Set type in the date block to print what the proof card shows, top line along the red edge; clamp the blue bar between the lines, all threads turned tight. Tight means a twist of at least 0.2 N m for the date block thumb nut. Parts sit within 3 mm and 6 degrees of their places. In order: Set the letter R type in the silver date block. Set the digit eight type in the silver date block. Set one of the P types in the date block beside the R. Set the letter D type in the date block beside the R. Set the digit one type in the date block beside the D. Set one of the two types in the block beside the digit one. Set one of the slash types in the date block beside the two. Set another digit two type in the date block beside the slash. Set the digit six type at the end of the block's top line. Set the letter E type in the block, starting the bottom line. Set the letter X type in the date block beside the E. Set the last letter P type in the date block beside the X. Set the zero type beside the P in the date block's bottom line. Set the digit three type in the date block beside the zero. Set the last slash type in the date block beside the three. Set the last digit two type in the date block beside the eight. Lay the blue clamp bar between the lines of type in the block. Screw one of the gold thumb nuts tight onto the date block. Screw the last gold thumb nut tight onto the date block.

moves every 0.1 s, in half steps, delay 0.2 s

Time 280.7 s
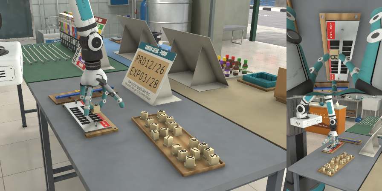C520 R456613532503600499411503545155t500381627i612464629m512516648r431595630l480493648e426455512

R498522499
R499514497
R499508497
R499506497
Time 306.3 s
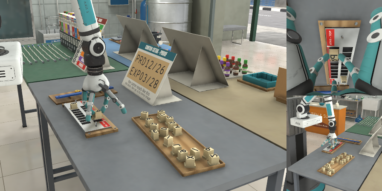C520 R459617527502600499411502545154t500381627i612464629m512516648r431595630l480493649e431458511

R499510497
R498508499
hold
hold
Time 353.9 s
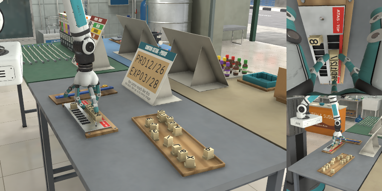C520 R443620557500600502589501454155t500381627i612464629m512517648r431595630l478493648e421462529

Rl498499500
Rm502502500l498500500
Rm501502500l498500500
Rm501502500l498500500
Rm501502500l498499500
Rm501502500
Rm501502500
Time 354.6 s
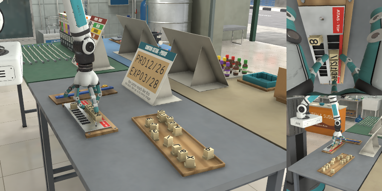C520 R443620557500600502589501454158t500381627i612464629m516522648r431595630l474491648e421462529

Rm501502500l499500499
R498496499l500500499
R498484499m501501499
R501472496m500500499l501500499
R518466488
R541464482500502500500m499499499
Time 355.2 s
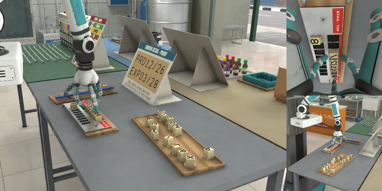C520 R443617557500600502589501454158t500381627i612464629m516523648r431595630l474491647e420460527

R571472473500506500500
R597482464498508499500
R609492461498508499500
R610496459500510500500
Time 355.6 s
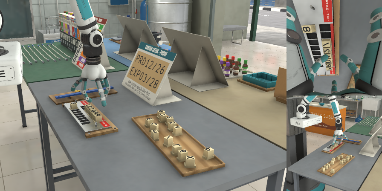C520 R458612552500600501587501451158t500381627i612464629m515522647r431595630l475491647e424458520

R610498459500512500500
R611498457498512499500
R611498457498510499500
R610498459498510499500
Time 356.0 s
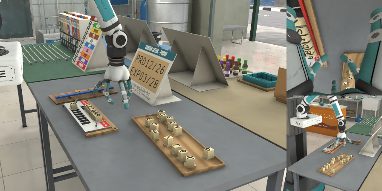C520 R483611543499600501583501444158t500381627i612464629m515522647r431595630l475491647e436463514

R610498459499512497500
R609498458499512497500
R606500458498512499500
R601504462498510499500
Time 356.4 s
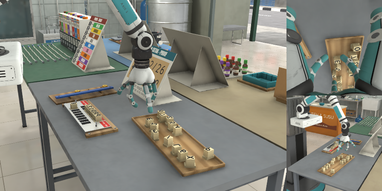C520 R507611534500600501578501437158t500381627i612464629m515522647r431595630l475491647e446471508

R583508470499510497500
R563512475499508497500
R538514483500506500500
R518514491
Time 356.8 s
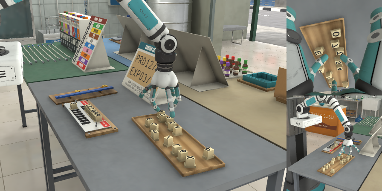C520 R526613528500600500573500431158t500381627i612464629m515522647r431595630l475491647e454482504

R505508496
R501500498499500497500
R498498499
hold
